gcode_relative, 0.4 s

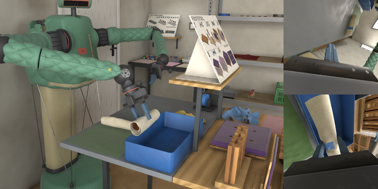R 813 -446 951, 50 0 -87, 87 0 50, 41. L 542 186 939, -3 -77 -64, -2 -64 77, 0. Base. Camera 1311 -1423 1385, -44 85 -28, 88 47 2

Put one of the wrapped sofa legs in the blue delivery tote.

T1 G91 G1 X38.4 Y-0.2 Z-24.9 A0.0 B0.0 C0.0 S31.7
T2 G91 G1 X-0.1 Y0.3 Z0.0
